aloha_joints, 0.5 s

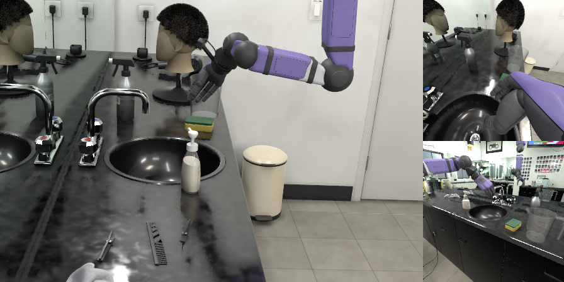R joints -89 -12 120 73 -58 30, 172 344 183, -10 56 -82, 98 -8 -18, 42, tips 15 19 122, 21 76 123, 4 76 123, -12 77 120, -28 79 107. Torso joints 562. Camera -1613 425 730, 93 -8 -36, -6 -100 6
[-1.557, -0.218, 2.101, 1.274, -1.016, 0.525, 0.45, 0.015, 0.019, 0.122, 0.021, 0.076, 0.123, 0.004, 0.076, 0.123, -0.012, 0.077, 0.120, -0.028, 0.079, 0.107, 0.562]

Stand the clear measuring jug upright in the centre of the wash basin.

[-1.199, -0.148, 2.080, 1.217, -1.015, 0.430, 0.46, 0.015, 0.019, 0.122, 0.021, 0.076, 0.123, 0.004, 0.076, 0.123, -0.012, 0.077, 0.120, -0.028, 0.078, 0.108, 0.562]
